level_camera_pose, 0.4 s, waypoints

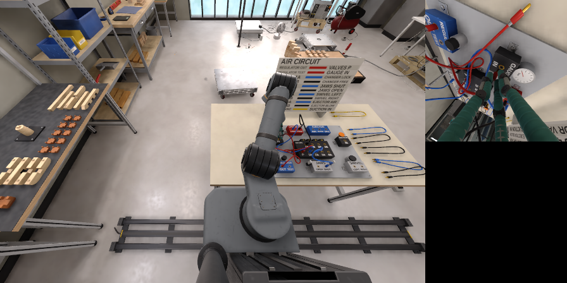R 448 765 542, 46 86 -22, -77 51 38, 15. Base. Head 0 57. Camera 841, 0 84 54, 100 0 0
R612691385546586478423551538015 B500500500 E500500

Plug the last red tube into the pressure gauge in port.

R612693386545587479422550538000
